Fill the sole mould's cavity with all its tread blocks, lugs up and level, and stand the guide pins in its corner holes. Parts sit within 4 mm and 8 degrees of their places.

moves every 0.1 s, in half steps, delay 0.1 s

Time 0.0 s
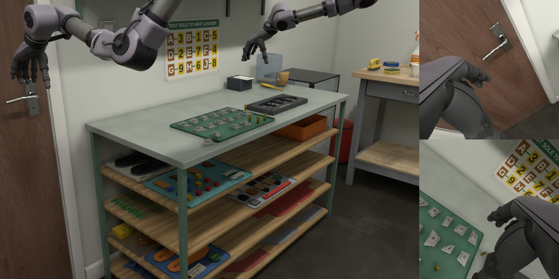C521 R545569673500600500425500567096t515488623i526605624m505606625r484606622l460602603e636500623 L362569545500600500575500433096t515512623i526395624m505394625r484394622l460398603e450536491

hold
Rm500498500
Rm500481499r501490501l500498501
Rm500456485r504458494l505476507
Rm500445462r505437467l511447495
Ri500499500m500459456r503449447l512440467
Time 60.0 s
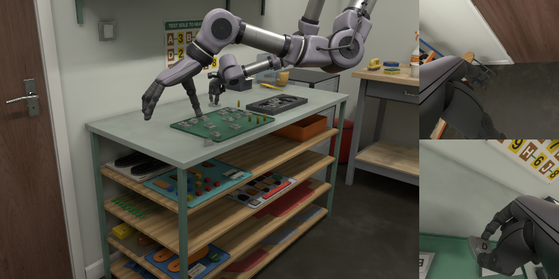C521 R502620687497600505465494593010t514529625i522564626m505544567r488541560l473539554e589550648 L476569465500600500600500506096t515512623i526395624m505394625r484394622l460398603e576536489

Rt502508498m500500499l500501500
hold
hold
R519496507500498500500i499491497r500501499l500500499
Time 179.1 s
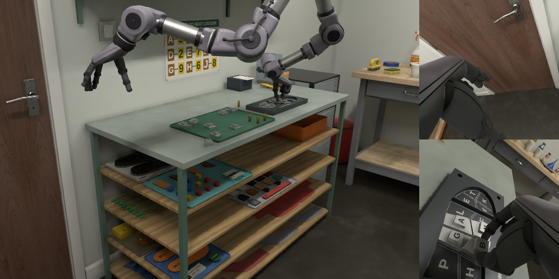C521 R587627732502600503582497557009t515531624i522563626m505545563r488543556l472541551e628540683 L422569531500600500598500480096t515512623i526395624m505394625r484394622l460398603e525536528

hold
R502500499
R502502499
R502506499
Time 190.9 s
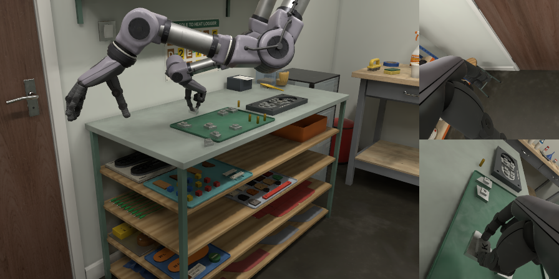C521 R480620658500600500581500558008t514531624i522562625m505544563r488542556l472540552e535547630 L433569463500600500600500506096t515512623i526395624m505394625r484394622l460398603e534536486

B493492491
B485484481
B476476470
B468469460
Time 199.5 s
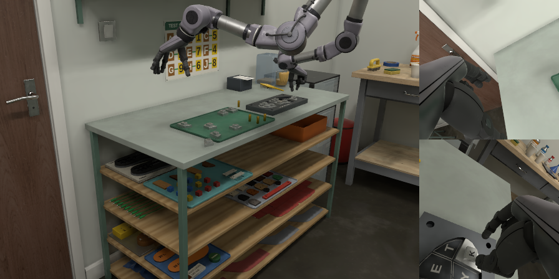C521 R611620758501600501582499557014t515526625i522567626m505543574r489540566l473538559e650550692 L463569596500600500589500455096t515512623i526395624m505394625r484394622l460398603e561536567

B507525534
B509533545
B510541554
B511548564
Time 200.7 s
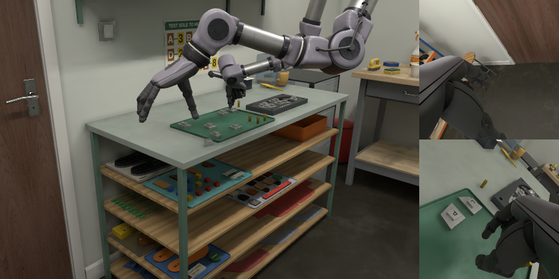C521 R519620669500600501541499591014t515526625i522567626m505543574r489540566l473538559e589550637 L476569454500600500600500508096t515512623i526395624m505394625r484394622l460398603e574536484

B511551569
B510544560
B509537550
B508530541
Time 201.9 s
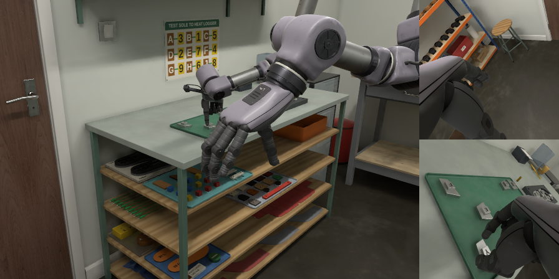C521 R495620611500600501515499599014t515526625i522567626m505543574r489540566l473538559e570550594 L511569393500600500594500534096t515512623i526395624m505394625r484394622l460398603e600536444

R503500461503484500500
R508504438506476500500
R507508434506474500500
R506520442504478502500
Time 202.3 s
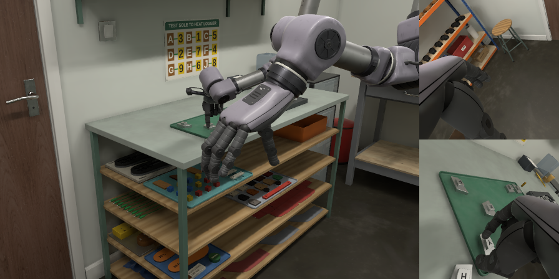C521 R496620603500600504503496600014t515526625i522567626m505543574r489540566l473538559e572551589 L511569393500600500594500534096t515512623i526395624m505394625r484394622l460398603e600536444

R505530459503484500500
R503532482501490502500
R500528494
R500518500
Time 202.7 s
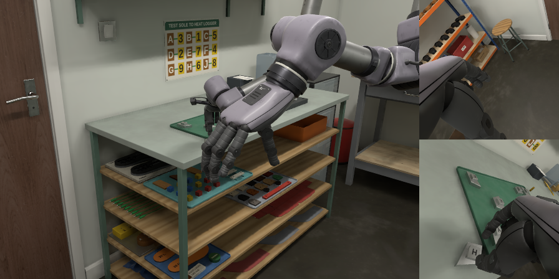C521 R496626596499600506493494600014t515526625i522567626m505543574r489540566l473538559e574550583 L511569393500600500594500534096t515512623i526395624m505394625r484394622l460398603e600536444

hold
hold
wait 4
R500500503
hold
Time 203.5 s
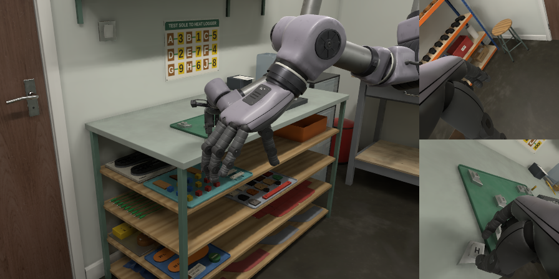C521 R496628596498600505493494600014t515526625i522567626m505543574r489540566l473538559e573550583 L511569393500600500594500534096t515512623i526395624m505394625r484394622l460398603e600536444

hold
hold
R502510499
R502520499
R502524499
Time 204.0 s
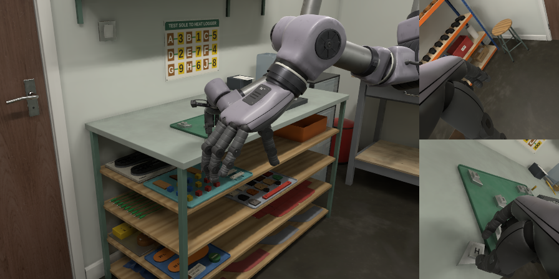C521 R497628596498600505493494600014t515526625i522567626m505543574r489540566l473538559e573550583 L511569393500600500594500534096t515512623i526395624m505394625r484394622l460398603e600536444

R500522500
R500520500
R500516500
R500510500
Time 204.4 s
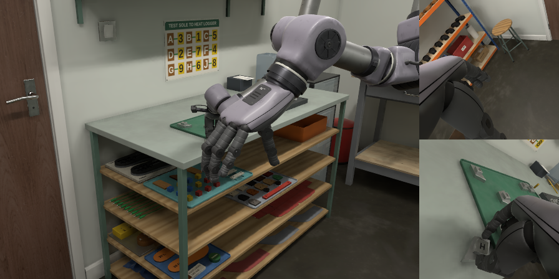C521 R497633596498600506493494600014t515526625i522567626m505543574r489540566l473538559e571550582 L511569393500600500594500534096t515512623i526395624m505394625r484394622l460398603e600536444

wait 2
Rt500503500i500498500
Rt500506500i500495500
hold
Rt500506500i500494500
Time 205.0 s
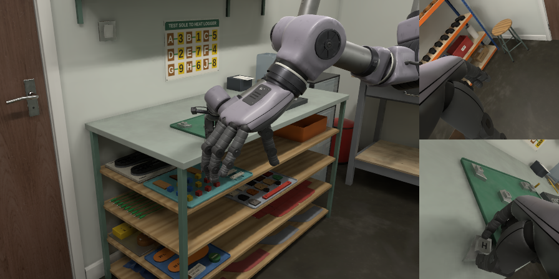C521 R497634596498600506493494600012t515528625i522565626m505543574r489540566l473538559e570550582 L511569393500600500594500534096t515512623i526395624m505394625r484394622l460398603e600536444

Rt500506500i500499500
Rt501503499i500496499
Rt501507497i499491497m500500499r500500499l500500499
Rt501510497i499487496m500500497r500500497l500500497
Ri499488496
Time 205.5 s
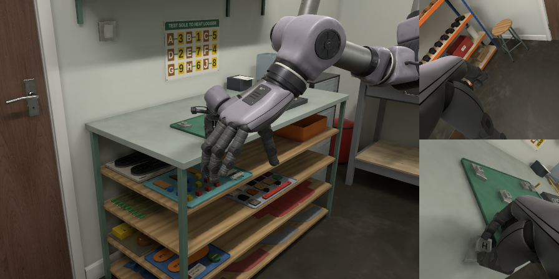C521 R496634596498600506493494600008t515530625i522563626m505543573r489540565l473538559e570550582 L510569393500600500594500534096t515512623i526395624m505394625r484394622l460398603e600536444

R502502499m500500497r500500497
R502500499t502511497i499490497m500500497r500500497l500500498
hold
R503498500m500500497r500500497l500500498
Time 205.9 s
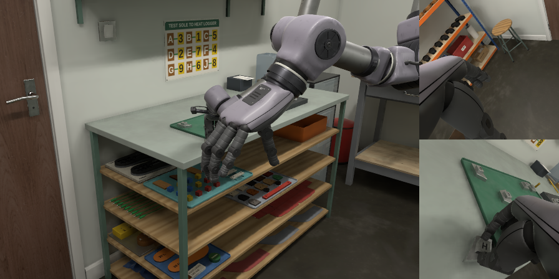C521 R496634596498600505493494600007t514531625i522563626m505543569r489540561l473538556e570550582 L511569393500600500594500534096t515512623i526395624m505394625r484394622l460398603e600536444

R501492502
R500484500m500500497r500501497l500501498
R499466498
R500452500m500500497r500501498l500501498
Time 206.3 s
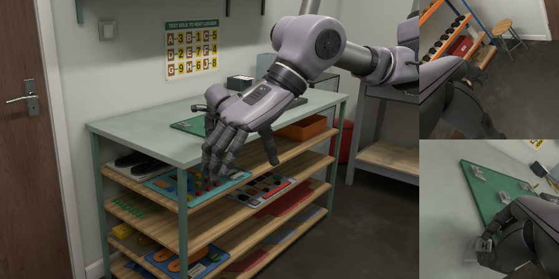C521 R497631596498600505493495600007t514531625i522563626m505543566r488541558l473538553e571550582 L511569393500600500594500534096t515512623i526395624m505394625r484394622l460398603e600536444

R500444500
R500448500
R500466500m500501499r500501499l500501499
R500488500
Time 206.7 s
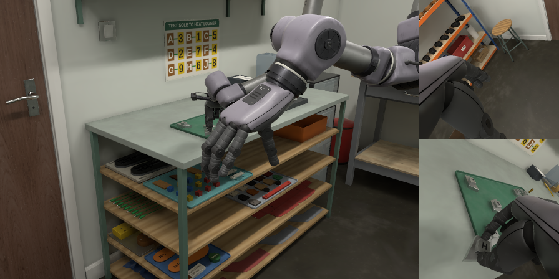C521 R497621596498600505493495600007t514531625i522563626m505544564r488542557l473539552e576551583 L511569393500600500594500534096t515512623i526395624m505394625r484394622l460398603e600536444

hold
hold
B500496497
B500486489
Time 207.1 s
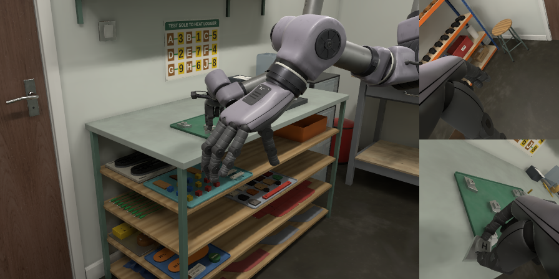C521 R497620596498600505493494600008t514531625i522563626m505544563r488542556l472540551e576551583 L511569393500600500594500534096t515512623i526395624m505394625r484394622l460398603e600536444

B500472477
B499458466
B499447456
B498439451
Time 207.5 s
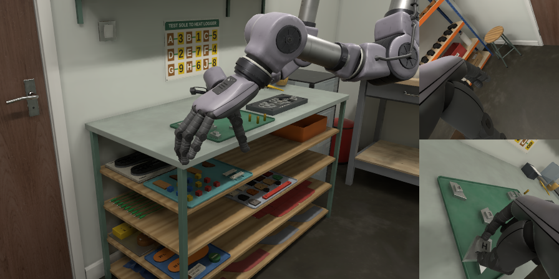C521 R497620616499600506500494600008t514531625i522563626m505544563r488542556l472540551e575551594 L496569412500600500596500527096t515512623i526395624m505394625r484394622l460398603e591536454

B498436448
B498437449
B499444453
B499454462
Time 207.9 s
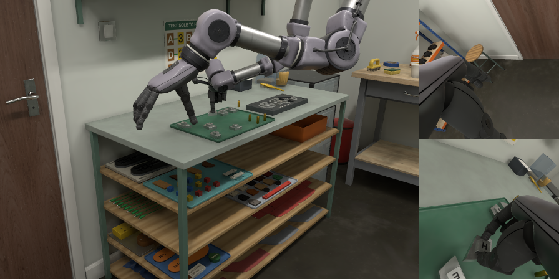C521 R501620657499600506514494599008t514531625i522563626m505544563r488542556l472540551e576551624 L471569457500600500599500513096t515512623i526395624m505394625r484394622l460398603e571536483

B500466472
B500479483
hold
hold
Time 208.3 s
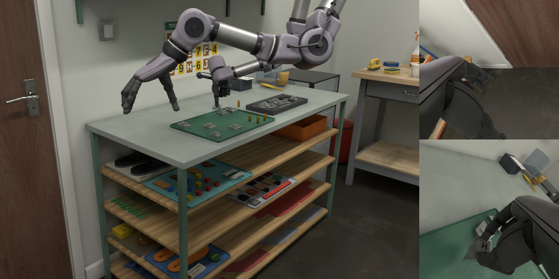C521 R505620678500600506522494597008t514531625i522563626m505544563r488542556l472540551e578551642 L461570480500600500600500506096t515512623i526395624m505394625r484394622l460398603e561536502

hold
R500498503502502499500
R500498503
R500500500500500500500
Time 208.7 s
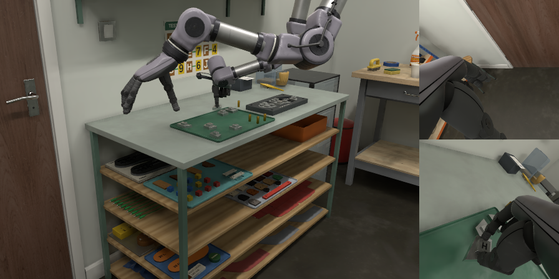C521 R506620676500600506522494597008t514531625i522563626m505544563r488542556l472540551e578551641 L461569478500600500600500506096t515512623i526395624m505394625r484394622l460398603e561536501

hold
hold
hold
hold
R495498497500486500500
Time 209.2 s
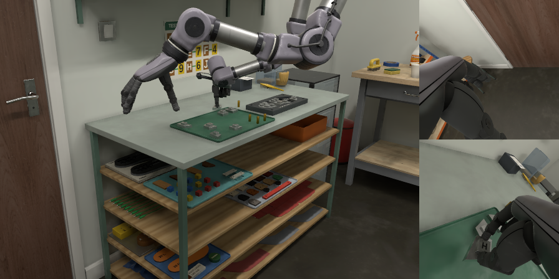C521 R506620676500600506522494597008t514531625i522563626m505544563r488542556l472540551e578551641 L461569478500600500600500506096t515512623i526395624m505394625r484394622l460398603e561536501

R491498492500472500500
R489498491498458501500
R487498490500446503500
R488498492500436503500
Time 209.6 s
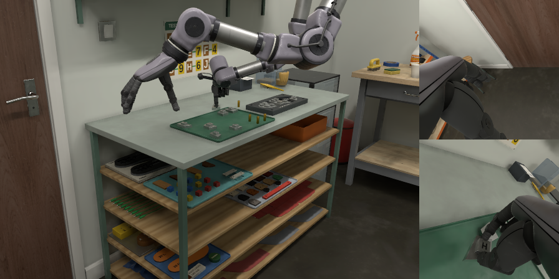C521 R504620675499600505505495600008t514531625i522563626m505544563r488542556l472540551e582551641 L461569478500600500600500506096t515512623i526395624m505394625r484394622l460398603e561536501

R491498492500432503500
R495496497498428501500
R497496500497428503500
R501496504497428503500
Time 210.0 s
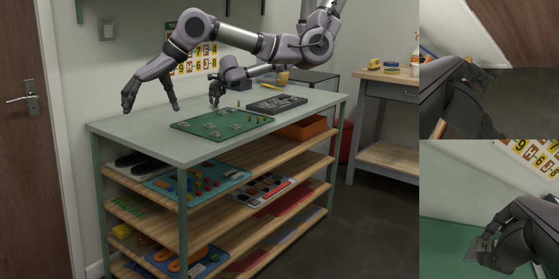C521 R502619673496600504459495591008t514531625i522563626m505544563r488542556l472540551e593552643 L461569478500600500600500506096t515512623i526395624m505394625r484394622l460398603e561536501

R508498506497428503500
R512496511497428503500
R516496513497428503500
R520496517497428503500
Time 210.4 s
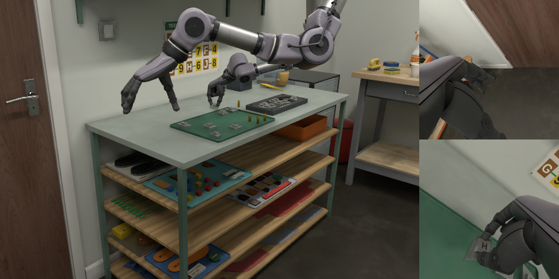C521 R503619674494600500420496560008t514531625i522563626m505544563r488542556l472540551e603551653 L461569478500600500600500506096t515512623i526395624m505394625r484394622l460398603e561536501

R525496521496428501500
R531496524497428500500t503511497r500501500
R535496526497428500500
R540496529496428498500
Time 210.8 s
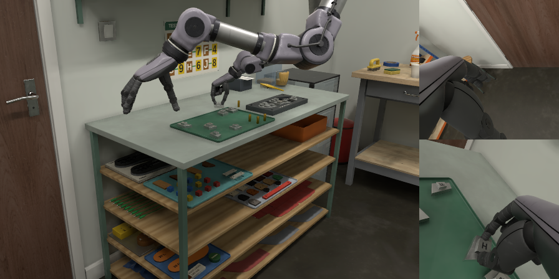C521 R508618678495600496401496513008t515531625i522563626m505544563r488543556l472540551e611546669 L461569478500600500600500506096t515512623i526395624m505394625r484394622l460398603e561536501

R543496532496428498500
R548496535496428498500
R554496538495428497500
R559496542496428495500
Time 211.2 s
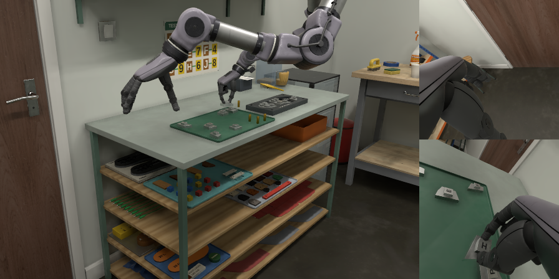C521 R517618684499600493407496463008t515531625i522563626m505544563r488543556l472540551e612536692 L461569478500600500600500506096t515512623i526395624m505394625r484394622l460398603e561536501

R562496545496428495500
R569496547496426495500
R571496550495426497500
R577496553497428497500
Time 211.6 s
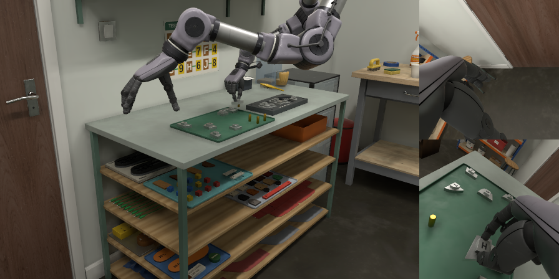C521 R529617693505600493436498423008t515531625i522563626m505544563r488543556l472540551e607525708 L461569478500600500600500506096t515512623i526395624m505394625r484394622l460398603e561536501

R583496558497428497500
R590498560498426494500
R591498561498428494500
R593498563500430494500
